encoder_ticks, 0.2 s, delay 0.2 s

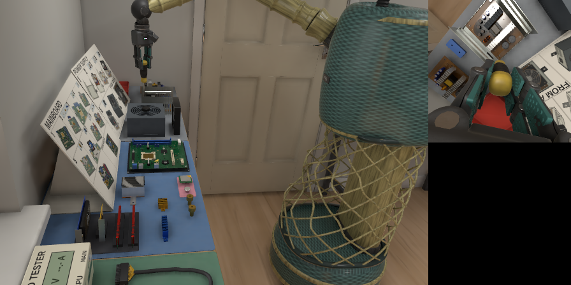R joints 118 26 41 67 -51 -72 -102, 936 -283 200, -1 -1 -100, 82 57 -2, 28. Torso joints 580. Base. Camera 808 1332 638, -12 -88 -45, -99 10 7
3391,2349,2509,2812,1467,1232,890,28,580,0,0,2048

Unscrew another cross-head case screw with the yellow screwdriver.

3407,2341,2486,2812,1494,1241,1094,0,579,0,0,2048
